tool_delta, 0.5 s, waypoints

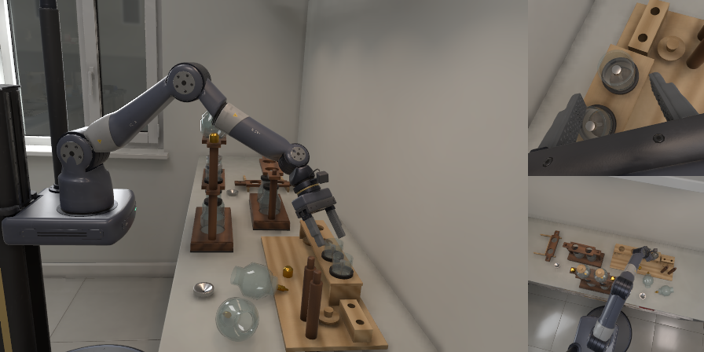R 191 423 934, 44 77 -46, -71 -1 -70, 74. Base. Camera 1399, 2 28 96, 100 -5 0

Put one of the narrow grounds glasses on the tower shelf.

R503503563501500501500
